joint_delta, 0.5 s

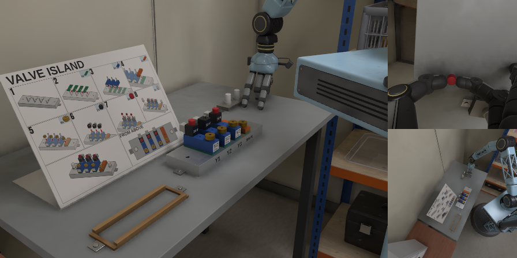R joints 23 57 21 97 -32 33 -112, 745 -86 7, -1 1 -100, -63 78 1, 14, tips 0 -21 158, 30 113 166, 0 16 160, -30 112 166. Torso joints 549. Base. Camera -406 702 460, 84 -37 -39, -40 -91 -1

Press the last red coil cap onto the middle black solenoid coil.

R478437510578479486497486t500502499i500492504m500496498r500494504 B500500500
